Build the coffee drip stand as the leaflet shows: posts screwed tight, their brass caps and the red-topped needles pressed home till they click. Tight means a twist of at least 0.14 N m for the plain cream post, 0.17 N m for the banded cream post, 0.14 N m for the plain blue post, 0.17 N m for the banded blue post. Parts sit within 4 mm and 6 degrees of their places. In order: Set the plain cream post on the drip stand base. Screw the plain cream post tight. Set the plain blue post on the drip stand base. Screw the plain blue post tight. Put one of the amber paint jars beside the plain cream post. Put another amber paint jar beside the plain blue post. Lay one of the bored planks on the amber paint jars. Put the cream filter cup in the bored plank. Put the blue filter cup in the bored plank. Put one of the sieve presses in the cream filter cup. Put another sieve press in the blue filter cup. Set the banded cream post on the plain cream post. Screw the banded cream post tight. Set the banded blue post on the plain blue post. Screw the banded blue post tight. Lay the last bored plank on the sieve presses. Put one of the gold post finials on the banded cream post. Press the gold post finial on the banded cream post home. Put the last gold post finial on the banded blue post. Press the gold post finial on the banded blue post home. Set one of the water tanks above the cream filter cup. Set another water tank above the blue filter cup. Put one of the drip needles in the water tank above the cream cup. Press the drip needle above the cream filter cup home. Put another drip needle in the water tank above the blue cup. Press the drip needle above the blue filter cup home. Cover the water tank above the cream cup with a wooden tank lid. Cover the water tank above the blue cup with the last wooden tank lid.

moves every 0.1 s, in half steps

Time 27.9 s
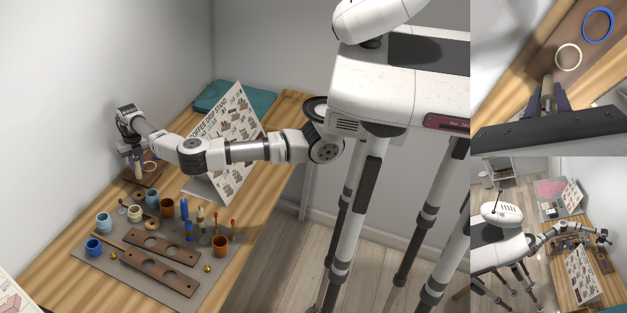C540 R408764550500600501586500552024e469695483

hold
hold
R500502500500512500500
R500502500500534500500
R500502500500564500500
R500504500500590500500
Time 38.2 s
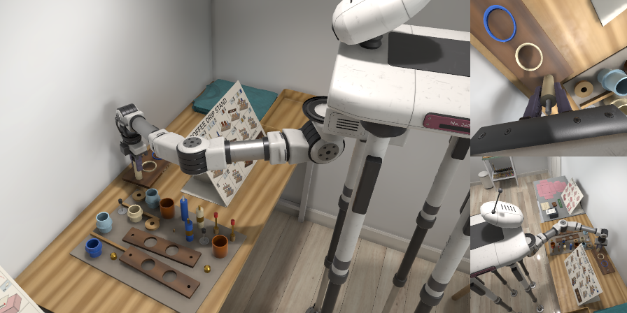C540 R408765550500600500565500424024e469695483

R500502500500616500500
R500504500500616500500
R500504500500616500500
R500502500500612500500
R500502500500592500500
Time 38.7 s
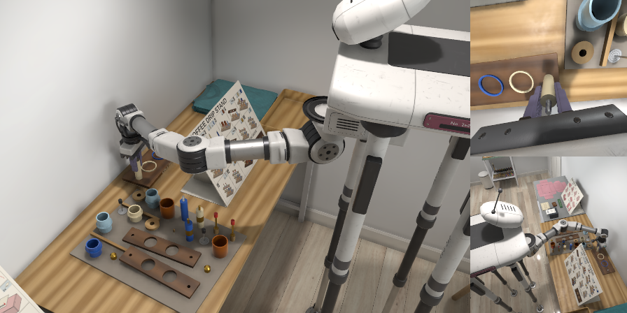C540 R408765550500600500462500407024e469694484

R500500500500568500500
R500500500502538500500
hold
hold
hold
R500500500500500500510
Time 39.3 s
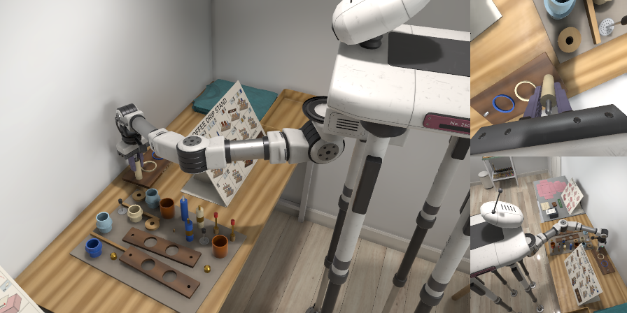C540 R408765550500600500435500424024e469694484

R500500500500500500509
hold
hold
hold
hold
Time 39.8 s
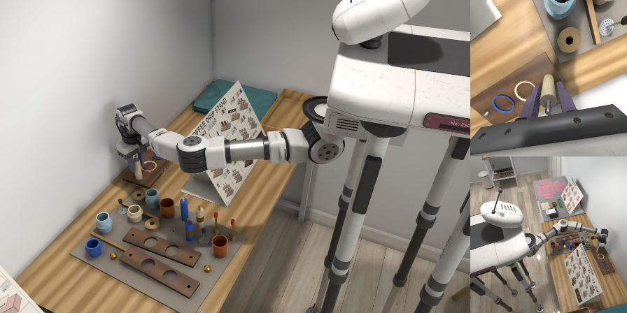C540 R408765550500600500435500424033e469694484

R500500500500488500500
R500500500500466500500
R500500500500438500500
R500500500500410500500
R500500500500392500500e501508498
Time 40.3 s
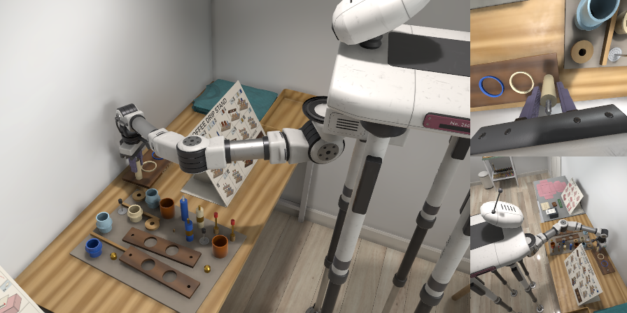C540 R408765550500600500478500402033e469694484

R500500500500386500500
R500500500500384500500
R500500498500384500500
R500500500500384500500
R500500500500386500500
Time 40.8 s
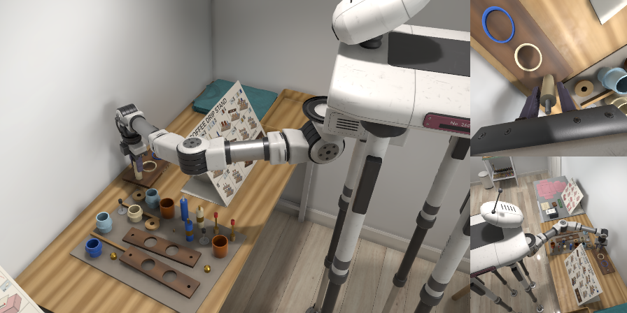C540 R408765550500600500564500423033e469695483

R500500500500386500500
R500500500500384500500
R500500500500384500500
R500500500500384500500
R500500500500396500500
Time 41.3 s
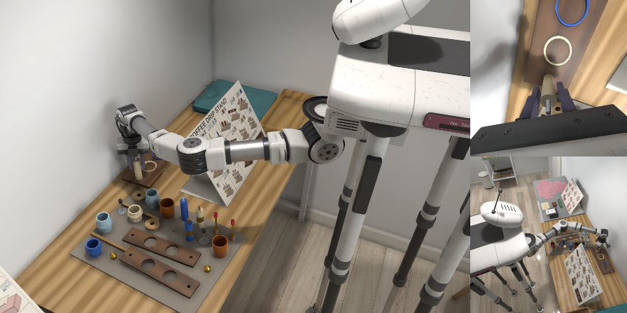C540 R408765550500600500598500522033e469695483

R500500500500418500500
R500500500500448500467
R500500500500476500500
hold
hold
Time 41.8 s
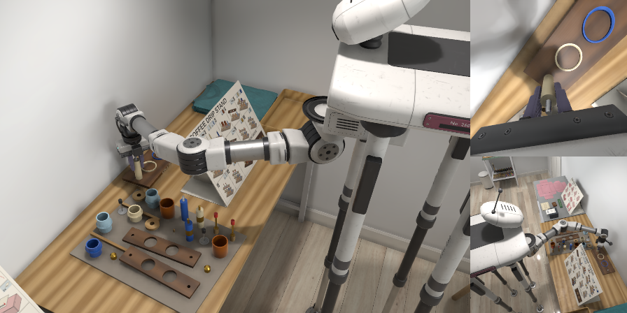C540 R408765550500600500586500551024e469695483

hold
hold
R500502500500512500500
R500502500500532500500
R500504500500562500500
R500504500500590500500
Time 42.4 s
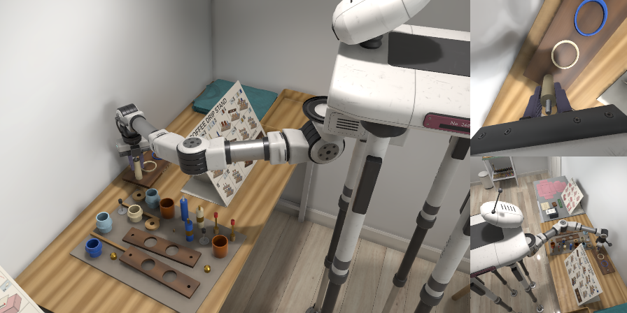C540 R408765550500600500595500532024e469695483

R500504500500608500500
R500504500500616500500
R500504500500616500500
R500504500500616500500e500506500
R500504500500616500500
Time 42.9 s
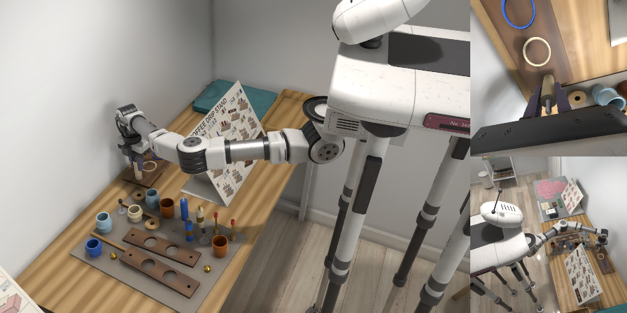C540 R408765550500600500580500440024e469695483

R500504500500616500500
R500504500500616500500
R500504500500616500500
R500504500500618500500
R500504500500618500500
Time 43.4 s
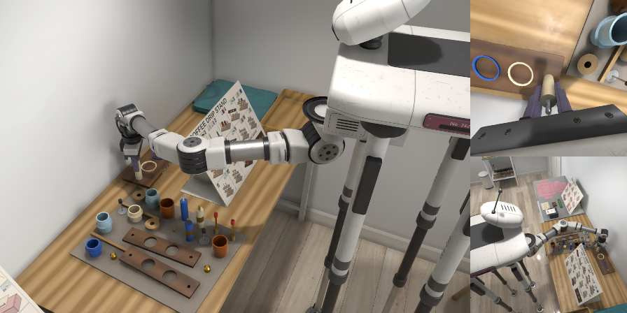C540 R408765550500600500502500400024e469695484

R500502500500604500500
R500502500500582500500
R500502500500554500510
R500500500500526500509
hold
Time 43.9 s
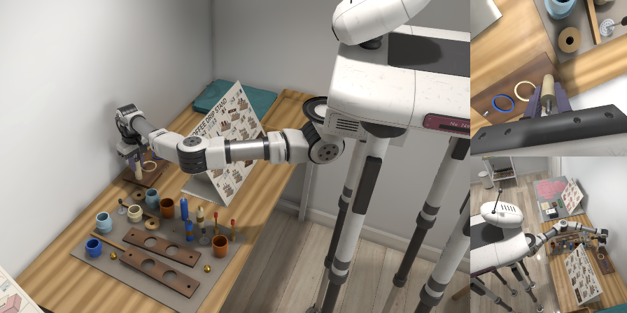C540 R408765550500600500435500424026e469694484

hold
hold
R500500500
R500500500500488500500
R500500500500466500500
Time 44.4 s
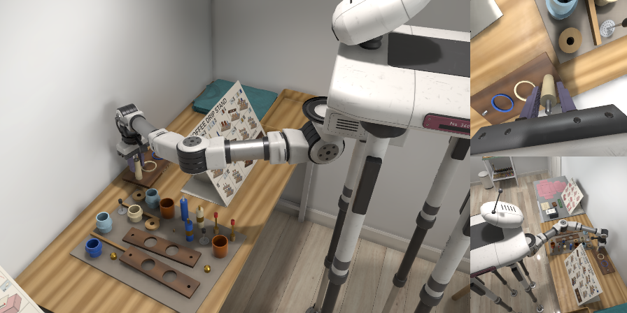C540 R408765550500600500439500421033e469694484

R500500500500436500500
R500500500500410500500
R500500500500392500500
R500500500500386500500
R500500500500384500500e501506498
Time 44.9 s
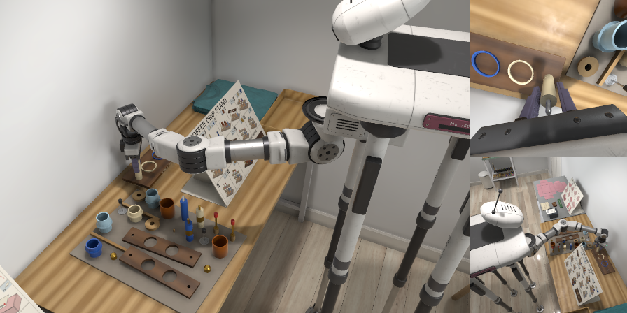C540 R408765550500600500518500402033e469694484

R500500500500384500500
R500502500500384500500
R500500500500386500500
R500500500500386500500
R500500500500384500500
